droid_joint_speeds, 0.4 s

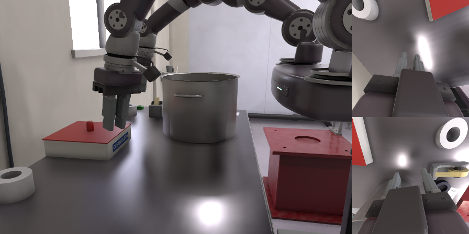R joints 14 53 12 57 7 53 -32, 604 -300 145, 11 8 -99, 25 -97 -5, 58. L joints 0 39 8 98 1 26 -33, 521 183 139, 16 -1 -99, -52 -85 -8, 22. Torso joints 831. Base. Camera 268 770 315, 18 -95 -25, -98 -19 -1

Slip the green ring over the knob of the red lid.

[0.44, -0.02, 0.06, 0.02, 0.09, -0.19, -0.19, 0.38, 0.00, 0.00, 0.00, 0.00, 0.00, 0.00, 0.00, 0.77, 0.000, 0.000, 0.000, 0.000]
